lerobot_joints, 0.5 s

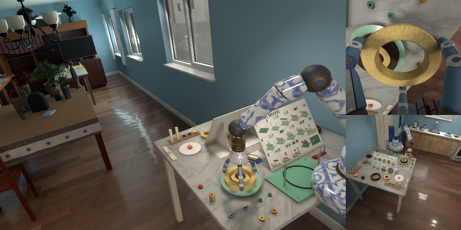R joints -17 33 -9 100 7 48 -35, 528 82 147, 0 1 -100, 77 64 0, 138, tips 0 -82 146, 66 35 148, -65 36 148. Torso joints 585. Base. Camera 435 928 876, 36 -83 -41, -93 -33 -16
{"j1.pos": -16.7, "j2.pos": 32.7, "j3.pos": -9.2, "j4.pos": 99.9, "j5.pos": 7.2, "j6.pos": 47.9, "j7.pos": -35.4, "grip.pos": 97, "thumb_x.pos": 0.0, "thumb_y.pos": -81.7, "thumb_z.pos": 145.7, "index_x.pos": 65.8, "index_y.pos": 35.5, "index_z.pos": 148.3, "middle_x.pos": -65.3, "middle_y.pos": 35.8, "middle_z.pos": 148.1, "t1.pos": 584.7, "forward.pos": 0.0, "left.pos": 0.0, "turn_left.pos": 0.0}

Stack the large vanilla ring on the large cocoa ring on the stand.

{"j1.pos": -9.1, "j2.pos": 38.3, "j3.pos": -7.2, "j4.pos": 97.2, "j5.pos": 6.8, "j6.pos": 44.6, "j7.pos": -47.0, "grip.pos": 87, "thumb_x.pos": 1.0, "thumb_y.pos": -75.3, "thumb_z.pos": 147.6, "index_x.pos": 58.4, "index_y.pos": 29.1, "index_z.pos": 150.4, "middle_x.pos": -60.4, "middle_y.pos": 33.2, "middle_z.pos": 149.4, "t1.pos": 584.8, "forward.pos": 0.0, "left.pos": 0.0, "turn_left.pos": 0.0}
